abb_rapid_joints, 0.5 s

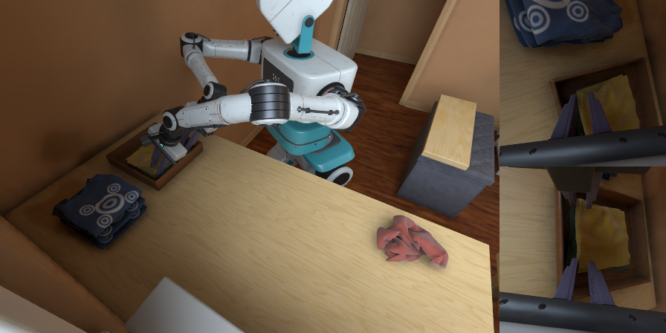R joints 98 20 -99 113 -116 94 -114, 488 -76 49, 51 -18 -84, 35 -85 39, 22. L joints 116 12 -128 83 -71 37 -87, 604 -3 47, 38 -30 -87, 40 -80 45, 22. Torso joints 206. Base. Camera 568 709 690, -29 -64 -71, -91 41 0
T_ROB_R: MoveAbsJ [98.5,19.7,-99.2,112.8,-115.5,93.7,-114.1], vmax, fine, tool0;
T_ROB_R: g_MoveTo 21.7;
T_ROB_L: MoveAbsJ [115.9,11.6,-128.5,82.6,-70.7,37.2,-87.0], vmax, fine, tool0;
T_ROB_L: g_MoveTo 21.8;
Set_torso [206.2];
Set_base [0.0,0.0,0.0];

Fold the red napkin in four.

T_ROB_R: MoveAbsJ [100.3,18.4,-96.2,113.3,-111.8,95.5,-113.3], vmax, fine, tool0;
T_ROB_R: g_MoveTo 24.7;
T_ROB_L: MoveAbsJ [119.4,13.9,-127.7,85.9,-69.5,40.5,-86.8], vmax, fine, tool0;
T_ROB_L: g_MoveTo 24.8;
Set_base [0.0,0.1,0.0];
